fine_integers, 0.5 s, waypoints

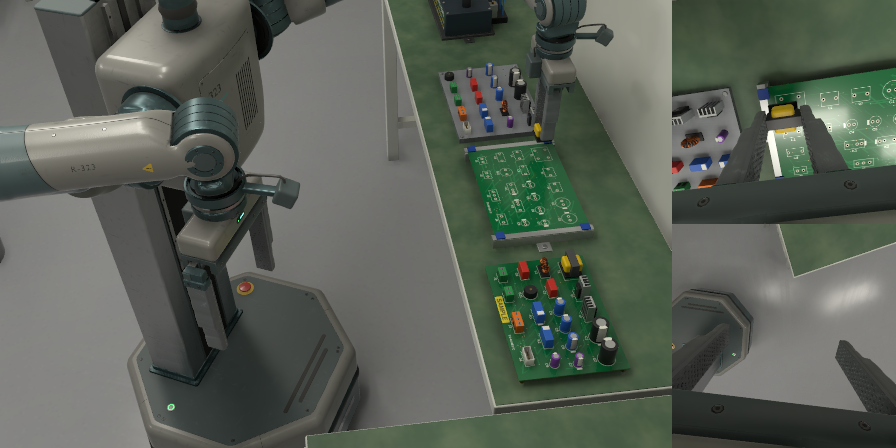R 387 -463 266, 0 0 -100, 0 -100 0, 128. L 649 251 84, 0 1 -100, 44 -90 -1, 39. Base. Camera 805 -1031 1039, -32 65 -69, 93 37 -7
38666,-46314,26627,-31398,-14,35,12800,64867,25071,8361,-30529,-7152,11,3924,0,0,0

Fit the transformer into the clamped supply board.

38615,-46246,26665,-31401,-14,18,12800,65226,24304,7220,-30585,-7160,-66,85,-5,1,-5
